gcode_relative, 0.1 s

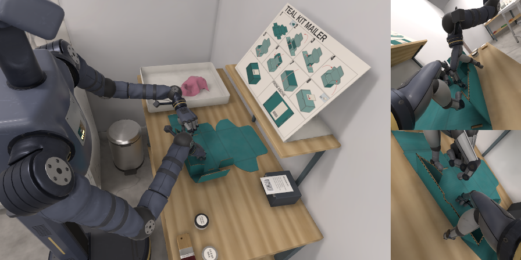R 482 63 24, -16 -3 -99, 86 49 -15, 90, tips 15 -6 124, 21 100 125, 4 97 124, -12 100 122, -28 99 105. L 497 154 76, 12 -56 -82, -13 81 -57, 29, tips 17 -16 107, 16 -77 108, 6 -43 74, -10 -40 66, -21 -39 60. Base. Camera 258 -550 920, 24 64 -73, 96 -27 9

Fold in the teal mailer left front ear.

T1 G91 G1 X0.0 Y0.0 Z0.0 A0.0 B0.0 C0.0 S96.0
T2 G91 G1 X10.4 Y16.9 Z2.2 A2.1 B-0.1 C0.7 S28.6
